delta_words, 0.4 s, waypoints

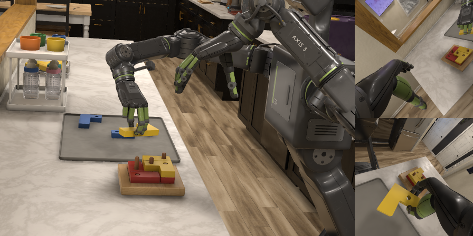R -80 524 1683, 0 100 0, 53 0 -85, 33, tips 15 24 124, 24 71 126, 6 71 125, -10 42 56, -22 42 51. L 91 290 1257, 0 100 1, 99 0 -14, 96, tips 15 12 123, 21 -106 124, 4 -106 125, -13 -107 122, -28 -104 102. Base. Camera 1555, 2 28 96, 100 -9 0

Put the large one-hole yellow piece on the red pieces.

R right 4 up 2 near 43 cw 33 close 15t501519495i499489498m500490497r500499501l500500500 L right 0 ccw 1 B500500500
